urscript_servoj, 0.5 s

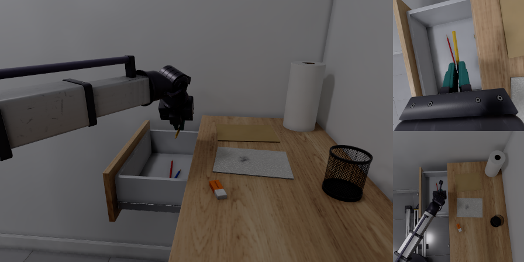R joints -16 127 127 20 -62 142, 746 255 218, 37 42 -83, 76 -66 1, 6. Torso joints 592. Base. Camera 324 -421 511, 54 75 -37, 81 -58 1
servoj([-0.2767, 0.127, 0.127, 0.3464, -1.0806, 2.4718])
rq_move(237)
set_torso([0.592])
set_base([0.000, 0.000, 0.0000])

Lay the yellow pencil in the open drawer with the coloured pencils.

servoj([-0.3328, 0.120, 0.120, 0.4747, -1.1985, 2.1880])
rq_move(255)
set_base([0.000, 0.000, -0.0002])
